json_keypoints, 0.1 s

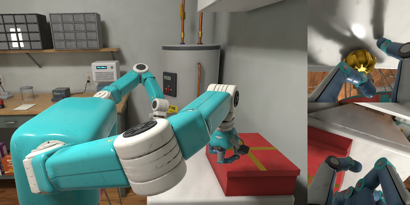R 516 -163 176, 14 14 -98, -87 49 -5, 0, tips 0 -3 114, 10 0 60, 0 2 65, -10 0 60. L 309 209 15, -13 -33 -93, 93 -38 0, 71, tips 0 43 123, -18 0 84, 0 -41 123, -94 0 110. Base. Camera 317 -703 529, -1 96 -29, 100 1 -2
{"right": {"points": [499.6, -180.3, 293.9, 524.9, -168.1, 176.8, 507.4, -158.4, 175.8], "thumb": [0.0, -3.0, 113.9], "index": [9.8, 0.0, 59.8], "middle": [0.0, 2.5, 65.0], "ring": [-9.8, 0.0, 59.8]}, "left": {"points": [325.0, 248.7, 127.4, 351.2, 191.5, 15.4, 266.7, 226.1, 15.2], "thumb": [0.0, 43.3, 122.9], "index": [-18.2, 0.0, 84.3], "middle": [0.0, -41.4, 123.1], "ring": [-94.2, 0.0, 110.4]}, "base": [0.0, 0.0, 0.000]}

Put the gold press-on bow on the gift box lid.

{"right": {"points": [499.5, -180.3, 293.9, 525.0, -168.2, 176.9, 507.2, -158.2, 175.8], "thumb": [0.0, -3.2, 113.9], "index": [13.8, 0.0, 23.8], "middle": [0.0, 6.5, 14.1], "ring": [-15.8, 0.0, 21.8]}, "left": {"points": [325.0, 248.6, 127.3, 347.3, 193.0, 15.4, 270.5, 224.4, 15.2], "thumb": [0.0, 39.3, 124.9], "index": [-18.2, 0.0, 83.0], "middle": [0.0, -38.4, 124.1], "ring": [-94.7, 0.0, 110.3]}, "base": [-0.1, 0.0, 0.000]}
